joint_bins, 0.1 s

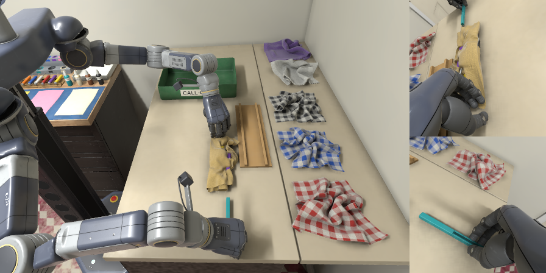R joints 60 70 -69 71 74 -64 6, 607 -354 18, 0 25 -97, 100 3 0, 4, tips 17 38 124, 23 57 126, 3 56 126, -12 49 120, -28 51 109. L joints 22 73 -70 70 82 -73 -29, 563 28 17, -2 8 -100, -34 94 8, 13, tips 15 -33 124, 21 -61 126, 4 -61 125, -12 -62 122, -27 -64 109. Torso joints 561. Base. Camera 602 -637 641, -7 71 -70, 100 4 -7

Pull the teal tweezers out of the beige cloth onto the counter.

128 128 128 128 128 128 128 0 127 121 132 128 132 130 128 130 130 128 128 128 128 128 128 128 128 128 128 128 128 128 41 128 128 128 128 128 128 128 128 128 128 128 128 128 128 128 128 128 128 128
